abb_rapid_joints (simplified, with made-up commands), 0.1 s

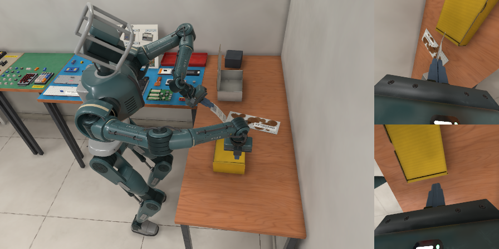R joints 99 22 -112 56 114 -76 -60, 604 -163 149, 0 14 -99, 100 0 0, 0. L joints 110 27 -114 127 52 -86 27, 465 105 200, 72 15 -68, -67 -13 -73, 0. Torso joints 387. Base. Camera 591 -934 1099, -17 70 -70, 98 16 -8
T_ROB_R: MoveAbsJ [99.2,22.1,-111.7,56.4,114.5,-76.1,-60.2], v10, fine, tool0;
T_ROB_R: g_MoveTo 0.0;
T_ROB_L: MoveAbsJ [110.2,26.9,-113.9,126.8,51.8,-86.5,26.8], v10, fine, tool0;
T_ROB_L: g_MoveTo 0.2;
Set_torso [387.0];
Set_base [0.0,0.0,0.0];

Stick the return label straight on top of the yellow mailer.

T_ROB_L: MoveAbsJ [107.3,16.2,-115.8,121.3,44.1,-93.0,33.0], v500, fine, tool0;
T_ROB_L: g_MoveTo 0.0;
